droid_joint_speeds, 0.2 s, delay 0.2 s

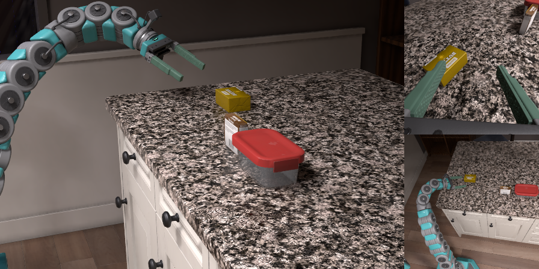R joints -15 8 -5 10 -51 30 -110, 663 -33 1012, 53 -73 -43, -83 -54 -13, 80. Torso joints 208. Camera 167 -1603 1409, 30 90 -33, 95 -33 -3

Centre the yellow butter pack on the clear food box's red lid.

[0.08, 0.11, 0.06, -0.07, -0.12, -0.18, -0.93, 0.00, 0.000]
